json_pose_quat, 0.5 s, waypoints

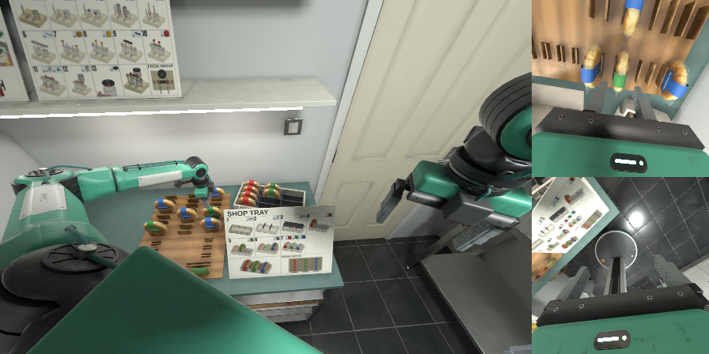R 404 -131 524, 0 0 -100, 0 -100 0, 110. L 495 518 147, 0 0 -100, 86 50 0, 44. Base. Head 26 43. Camera 130 38 810, 65 32 -68, 44 -90 0
{"right": {"position": [0.404, -0.131, 0.524], "rotation": [0.000, 1.000, -0.001, -0.001], "gripper": 0.110}, "left": {"position": [0.495, 0.518, 0.147], "rotation": [0.002, 0.498, 0.867, 0.000], "gripper": 0.044}, "base": [0.000, 0.000, 0.000], "head": [0.455, 0.750]}

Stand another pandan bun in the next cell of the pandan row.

{"right": {"position": [0.403, -0.130, 0.524], "rotation": [0.000, 1.000, 0.000, -0.001]}, "left": {"position": [0.495, 0.517, 0.083], "rotation": [-0.002, 0.498, 0.867, 0.001], "gripper": 0.041}, "head": [0.453, 0.749]}
